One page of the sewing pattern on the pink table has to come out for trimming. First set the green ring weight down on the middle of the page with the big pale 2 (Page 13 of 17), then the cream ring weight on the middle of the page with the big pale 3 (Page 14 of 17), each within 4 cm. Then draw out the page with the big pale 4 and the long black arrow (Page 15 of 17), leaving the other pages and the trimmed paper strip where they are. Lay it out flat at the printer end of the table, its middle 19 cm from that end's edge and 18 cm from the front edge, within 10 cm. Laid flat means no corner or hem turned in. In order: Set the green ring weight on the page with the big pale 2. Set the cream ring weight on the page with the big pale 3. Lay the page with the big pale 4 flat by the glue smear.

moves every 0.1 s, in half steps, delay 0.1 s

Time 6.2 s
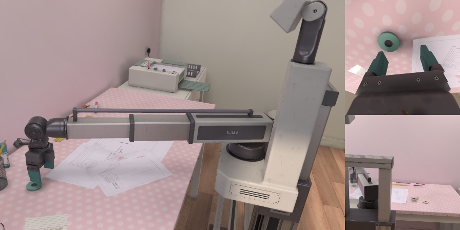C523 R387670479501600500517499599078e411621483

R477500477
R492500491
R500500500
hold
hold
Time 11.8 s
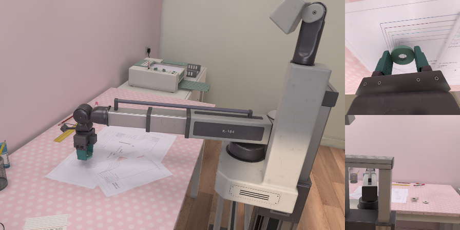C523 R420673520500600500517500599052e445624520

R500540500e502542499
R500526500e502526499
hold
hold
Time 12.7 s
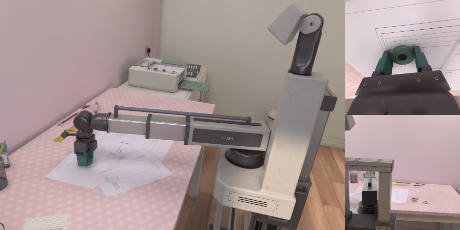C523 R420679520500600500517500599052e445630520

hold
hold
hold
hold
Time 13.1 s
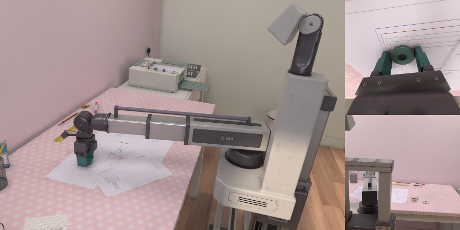C523 R420679520500600500517500599066e445630520

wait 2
R500496500
R500486500e502486499
R500470500e502470499
R500458500e502458499
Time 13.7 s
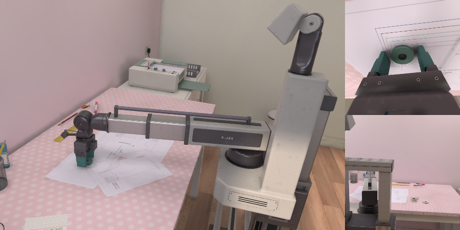C523 R420677520500600500517500599066e445628520

R500456500e502456499
R500468500e502468499
hold
hold
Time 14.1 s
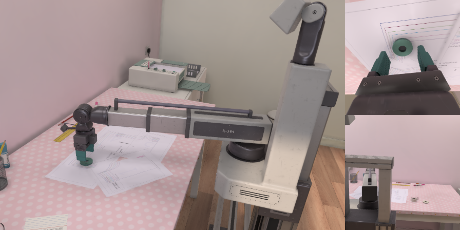C523 R420670520500600500517500599066e445621520

hold
R513502513500502500511
R525500530500504500500
R546500554500508500500
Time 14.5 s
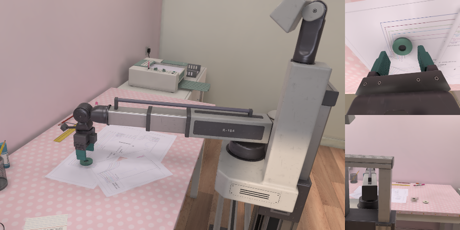C523 R421670522500600500517500598066e447622522

R561500571500512500500
R573500584500514500500
R576500590500514500500
R577500591500514500500
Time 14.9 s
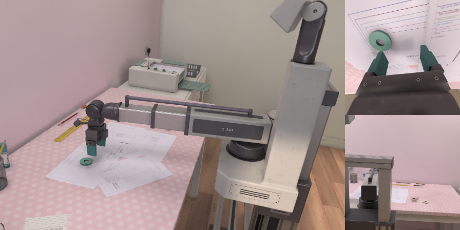C523 R433670536500600500525500597077e459622534

R577500591500514500500
R576500592502514499500
R576500592502514499500
R576500590502514499500
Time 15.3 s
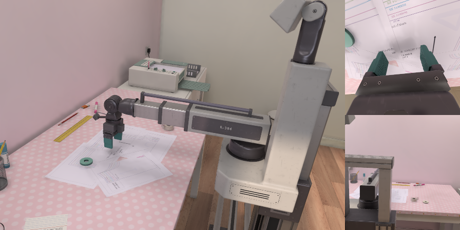C523 R448670553500600500534500594077e473622549

R576500590500514500500
R577500591500516500500
R577500594502516499500
R577500591502514499500
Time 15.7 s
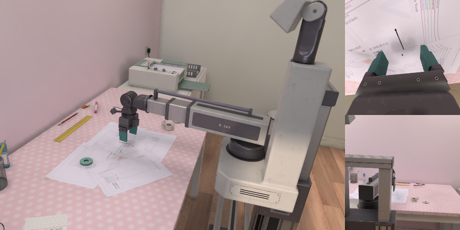C523 R462670571499600499543501590077e487622563

R575500591502514499500
R576500592502514499500
R576500592502514499500
R577500591502514499500
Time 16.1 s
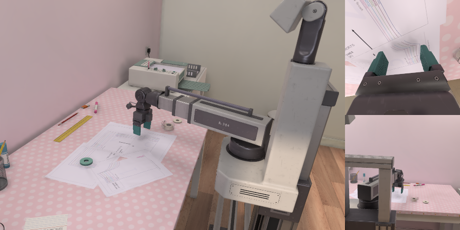C523 R477670589499600500551500586077e500622576

R577500591502516499500
R576500592501516497500
R577500594499514498500
R577500594500514500500
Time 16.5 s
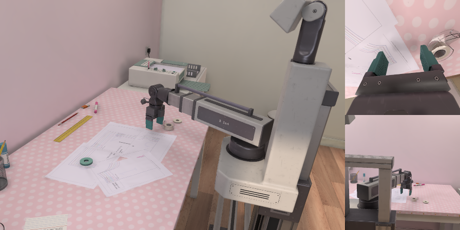C523 R492670606500600500560500580077e512622591

R576500592502514499500
R576500592502516499500
R576500592502514499500
R575500591502514499500
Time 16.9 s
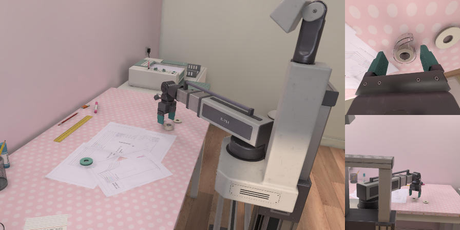C523 R507670624499600499567501574077e524622606

R570500586502512499500
R554500568501510497500
R538500549501508497500
R520500525
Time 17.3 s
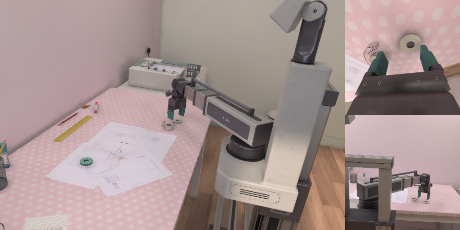C523 R519670639500600500573500569077e532622617

hold
hold
hold
hold
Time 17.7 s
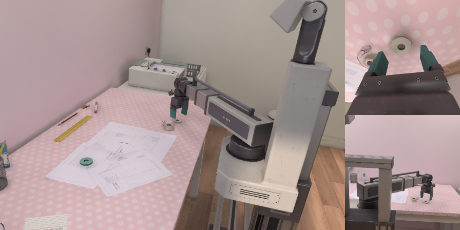C523 R521670641500600500574500568077e533622619

hold
R500510500e500510500
R500526500e502526499
R500542500e502542499
R500544500e500544500
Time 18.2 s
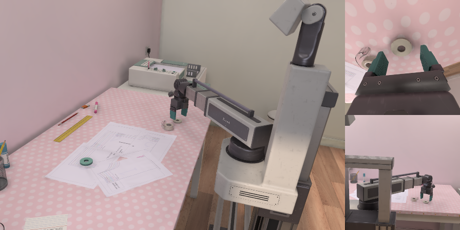C523 R521674641500600500574500568077e533626618

R500534500e500534500
R500518500
hold
hold
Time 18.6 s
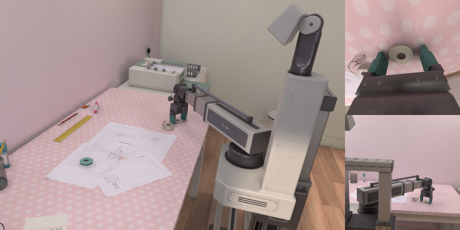C523 R521679641501600500574500568077e533630618

R500498500500500500467
hold
hold
hold
hold
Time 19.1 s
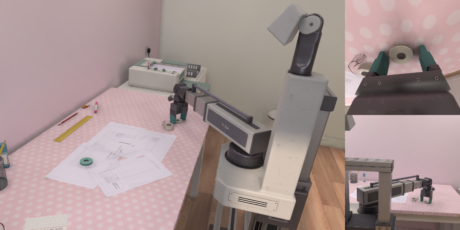C523 R521679641501600500574500568063e533630618

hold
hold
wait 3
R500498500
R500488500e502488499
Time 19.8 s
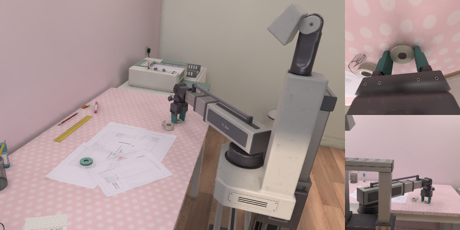C523 R521679641500600500574500568053e533630618

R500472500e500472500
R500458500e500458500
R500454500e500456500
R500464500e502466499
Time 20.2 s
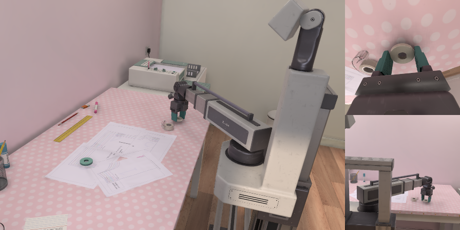C523 R521673641501600500574500568053e532624619

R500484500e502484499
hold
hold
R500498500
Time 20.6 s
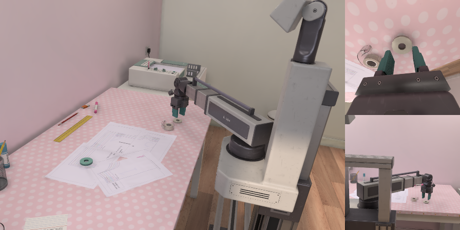C523 R521670641500600500574500568044e533622618

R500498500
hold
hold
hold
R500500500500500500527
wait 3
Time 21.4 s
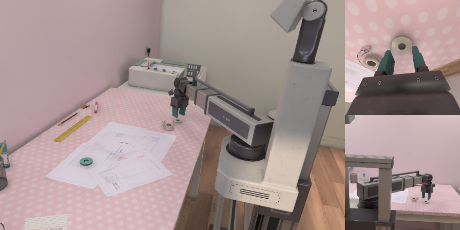C523 R521670641501600500574500568044e533621618

hold
hold
hold
hold
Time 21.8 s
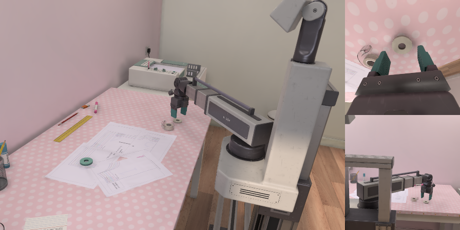C523 R521670641501600500574500568071e533621618

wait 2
R500502500
R500512500e500512500
R500528500e500528500
R500542500e500542500
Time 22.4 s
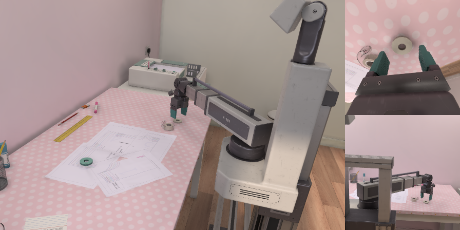C523 R521672641501600500574500568071e533623618

R500546500e500546500
R500536500e500536500
R500518500e500518500
hold
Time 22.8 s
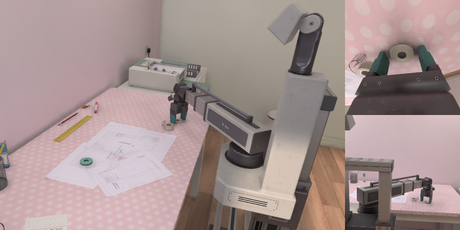C523 R521679641501600500574500568071e533630618

hold
R500500500500500500473
hold
hold
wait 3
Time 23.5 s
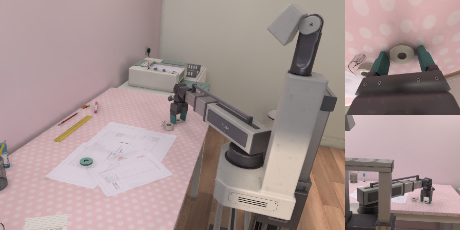C523 R521679641501600500574500568060e533630618

hold
hold
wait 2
R500498500
R500488500e500488500
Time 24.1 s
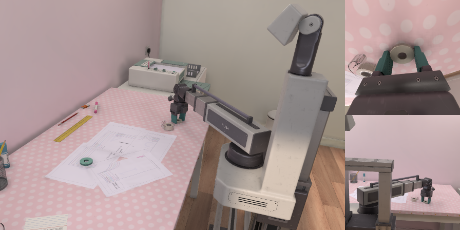C523 R521679641501600500574500568053e533630618

R500472500e500472500
R500456500e500458500
R500454500e500454500
R500464500e500466500
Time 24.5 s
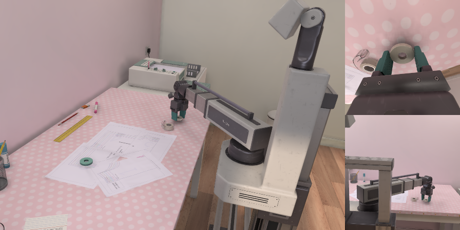C523 R521672641501600500574500568053e533624619

hold
hold
hold
R490500483
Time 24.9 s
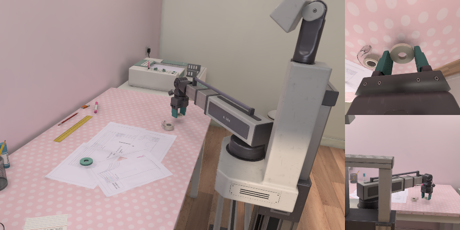C523 R521670641501600500574500568053e533621619

R480500463
R465498433
R452498412
R442500395
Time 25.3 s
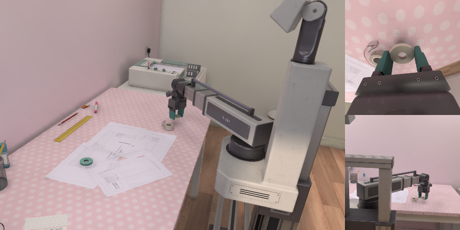C523 R515670630501600500574499568053e528621608

R440500391
R440500391
R439500390
R439500390
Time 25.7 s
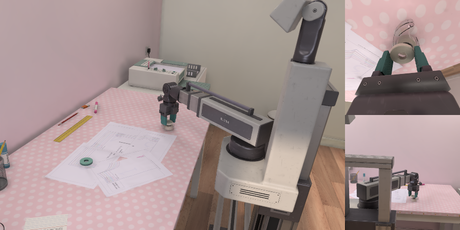C523 R503670609501600501574499568053e520621590

R440500391
R439500390
R439500390
R440500391
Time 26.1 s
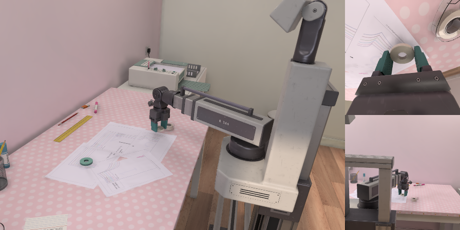C523 R492670587501600501574499568053e511621572

R445500400
R456500417
R468500442
R482500469
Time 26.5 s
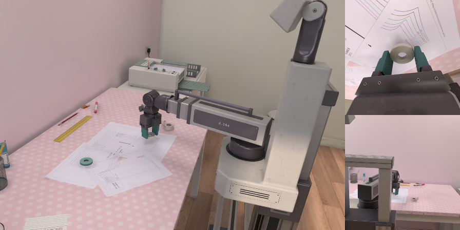C523 R483670571501600501574499568053e505621559

hold
hold
hold
hold
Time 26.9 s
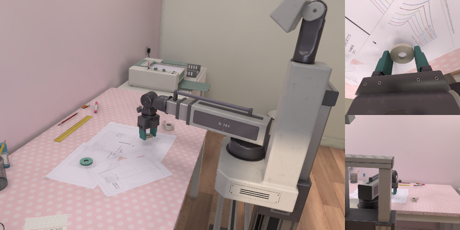C523 R482670569501600500574500568053e504621558

R500502500
R500512500e503512501
R500526500e503528501
R500540500e503540501
R500544500e503546501
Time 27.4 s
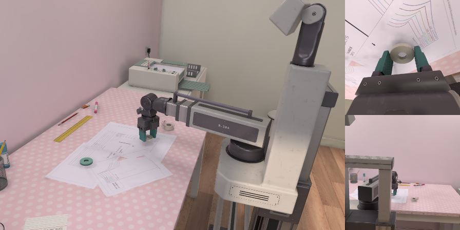C523 R482674569501600500574500568053e504625558

R500536500e503538501
Re503520501
R500504500
hold
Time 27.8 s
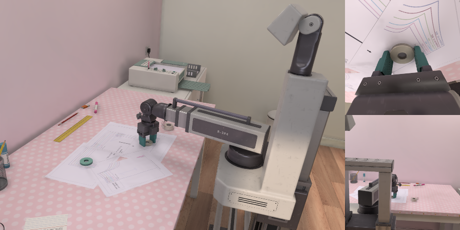C523 R482679569501600500574500568053e504630558

hold
R500500500501500502514
R500502500
hold
hold
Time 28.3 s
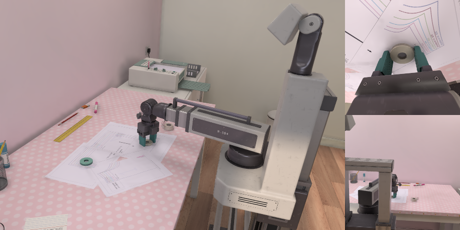C523 R482679569500600501574500568056e504630558

hold
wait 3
R500498500
R500490500e499490503
R500482500e499482503
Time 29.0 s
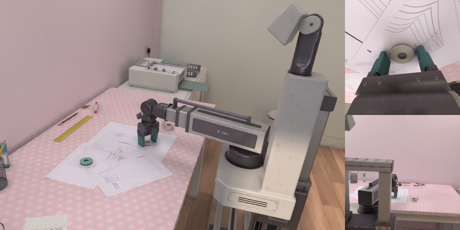C523 R482679569500600501574500568067e504630558

R500478500e499478503
R500486500
hold
hold
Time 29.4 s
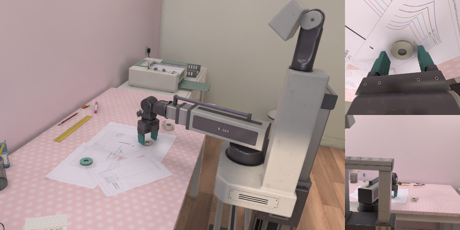C523 R482676569500600501574500568067e504627558

R485500506
R465498516
R436500529
R413500538
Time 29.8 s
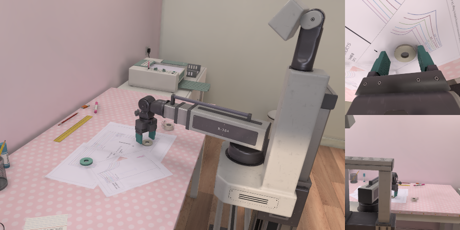C523 R476675572500600501574500568067e498627560

R398500544
R392500545
R395500546
R398500544
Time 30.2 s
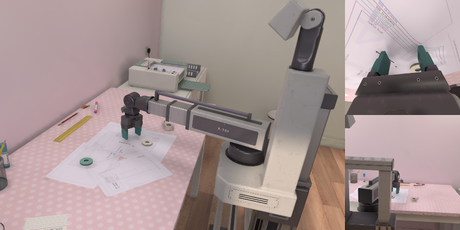C523 R456676581500600500574500568067e478627569

R421500535
R444500524
R472500512
hold
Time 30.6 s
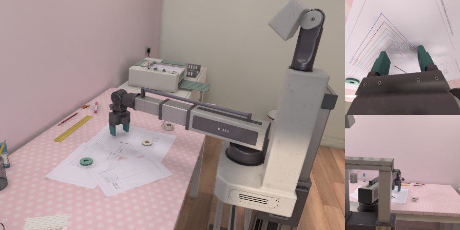C523 R444676586500600500574500568067e466627575

hold
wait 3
R500500500
R500502500
R500504500
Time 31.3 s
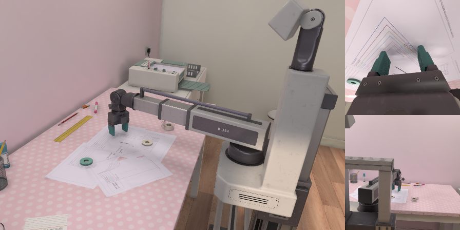C523 R444676586500600501574500568067e466627575

R500506500
R500508500
R500510500
R500510500
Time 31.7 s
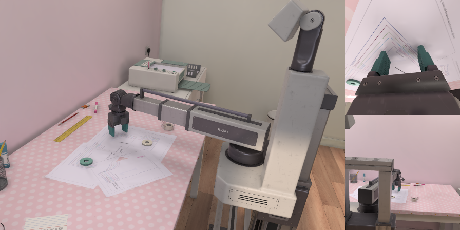C523 R444677586500600501574500568067e466628575

R500510500
R500510500
R500510500
R500510500
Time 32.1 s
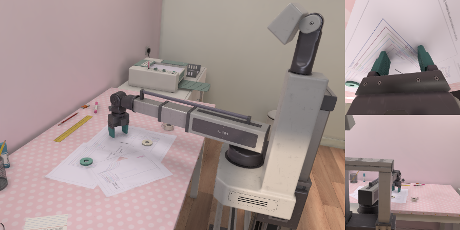C523 R444679586500600501574500568067e466630575

R500508500
R500500500
hold
hold
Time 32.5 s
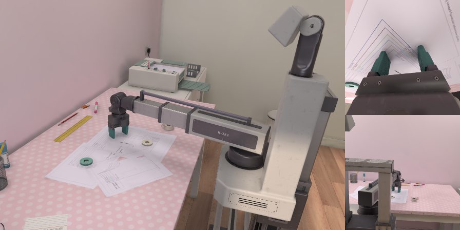C523 R444679586500600500574500568067e466631575

hold
hold
R504500519
R511500538
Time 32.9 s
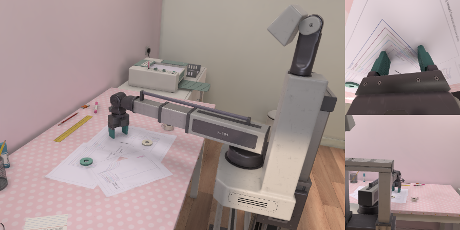C523 R444679587500600500574500568067e466631576

R519500568
R526500591
R530500605
R532500609
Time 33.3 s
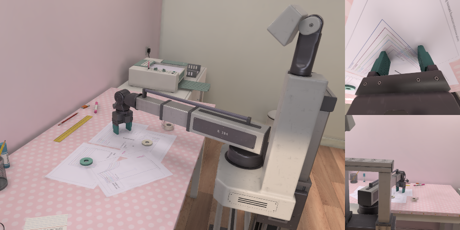C523 R448679602500600500574500568067e470631589

R533500611
R533500611
R530500610
R530500610
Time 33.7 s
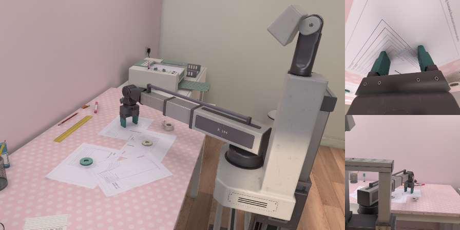C523 R455679624500600500574500568067e474631608

R530500610
R532500609
R532500609
R532500609
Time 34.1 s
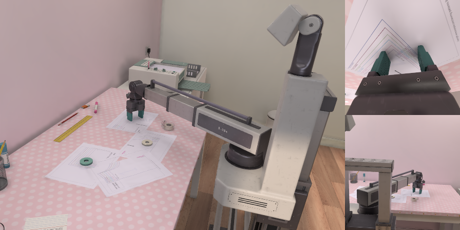C523 R461679645500600500573500568067e478631627

R532500609503500501500
R535500610
R540500607
R545500604
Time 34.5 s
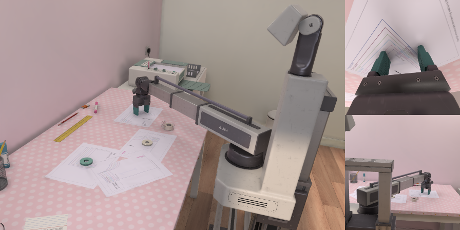C523 R467679666499600501573500568067e483631646

R554500598
R562500593
R575500583
R585500573
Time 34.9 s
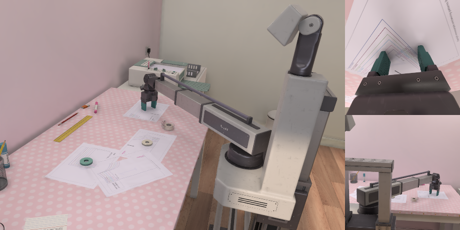C523 R479679684499600501573500568067e493631663

R594500561
R601500549
R608500534
R613500522
